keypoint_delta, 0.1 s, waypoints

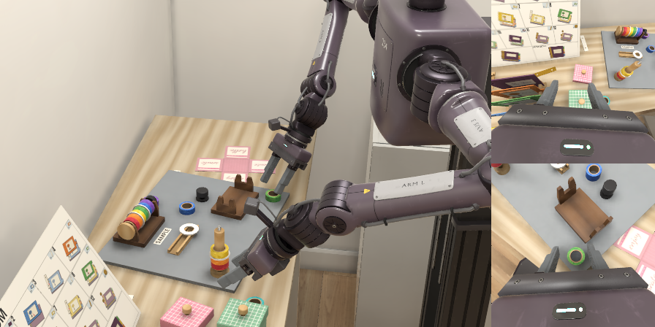R 77 1110 1795, -46 84 -28, -52 0 85, 55. L -18 963 1240, -65 71 27, 38 1 92, 58. Base. Camera 1171, 0 50 86, 100 -1 0

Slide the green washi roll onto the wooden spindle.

R503504509500501501500501501 L499501499 B500500500
